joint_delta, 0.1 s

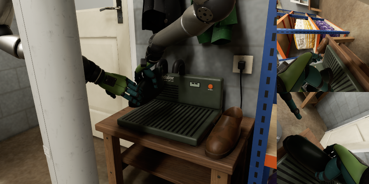R joints 37 24 -83 85 46 -33 -42, 427 28 204, 36 -2 -93, -13 99 -7, 61, tips 15 9 125, 21 85 126, 4 85 125, -12 83 122, -28 84 109. L joints -16 23 -59 101 -49 -33 -3, 261 2 194, 69 19 -70, -21 98 7, 96, tips 15 12 123, 21 -106 124, 4 -106 125, -13 -107 122, -28 -104 102. Camera -295 -599 487, 69 66 -31, 68 -73 -6

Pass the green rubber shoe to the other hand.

R501501500502500498501485t499530495i500484498m500491498r500494499l500500500 L504498503496501501501500
